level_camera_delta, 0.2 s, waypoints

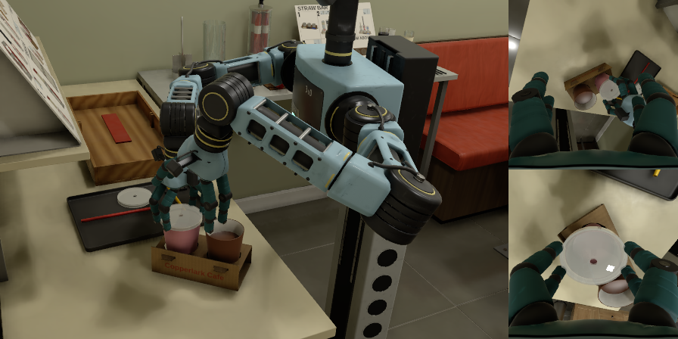R -127 636 990, 0 100 0, 72 0 70, 76, tips 20 -46 131, 19 47 131, -19 48 131, -19 -48 131. L -89 497 825, -28 94 20, -76 -35 55, 112, tips 19 65 131, 19 -66 132, -19 -66 131, -19 66 131. Base. Camera 769, 2 47 88, 100 -5 0

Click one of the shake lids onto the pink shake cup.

R500509500500500500485t498515499i501479499m501476499r501522499 L500500500i500500500m500500501r500500501 B500500500
